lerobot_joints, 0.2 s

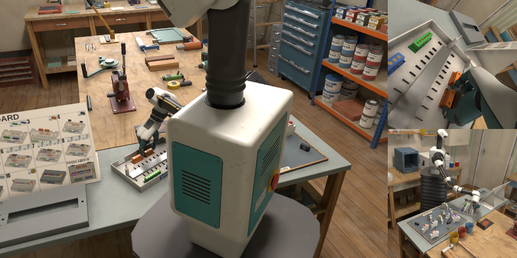R joints 36 29 54 60 -89 -95, 516 -390 27, 12 -3 -99, 22 98 0, 24, tips 15 21 124, 14 75 126, 7 45 62, -10 43 56, -22 42 51. Torso joints 454. Base. Camera -219 434 812, 45 -72 -53, -85 -52 -1
{"j1.pos": 36.3, "j2.pos": 28.8, "j3.pos": 54.1, "j4.pos": 59.9, "j5.pos": -89.4, "j6.pos": -95.2, "grip.pos": 25, "thumb_x.pos": 14.7, "thumb_y.pos": 21.2, "thumb_z.pos": 124.1, "index_x.pos": 14.1, "index_y.pos": 74.7, "index_z.pos": 125.6, "middle_x.pos": 6.8, "middle_y.pos": 44.8, "middle_z.pos": 62.4, "ring_x.pos": -10.1, "ring_y.pos": 43.0, "ring_z.pos": 55.8, "little_x.pos": -21.9, "little_y.pos": 41.9, "little_z.pos": 51.0, "t1.pos": 454.2, "forward.pos": 0.0, "left.pos": 0.0, "turn_left.pos": 0.0}

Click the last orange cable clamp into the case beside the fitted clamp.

{"j1.pos": 36.4, "j2.pos": 28.7, "j3.pos": 53.7, "j4.pos": 59.8, "j5.pos": -89.4, "j6.pos": -95.3, "grip.pos": 34, "thumb_x.pos": 14.8, "thumb_y.pos": 13.6, "thumb_z.pos": 124.2, "index_x.pos": 14.1, "index_y.pos": 80.7, "index_z.pos": 125.1, "middle_x.pos": 6.8, "middle_y.pos": 43.8, "middle_z.pos": 67.4, "ring_x.pos": -10.1, "ring_y.pos": 41.0, "ring_z.pos": 58.2, "little_x.pos": -21.9, "little_y.pos": 41.4, "little_z.pos": 53.1, "t1.pos": 454.1, "forward.pos": -0.2, "left.pos": 0.1, "turn_left.pos": 0.0}
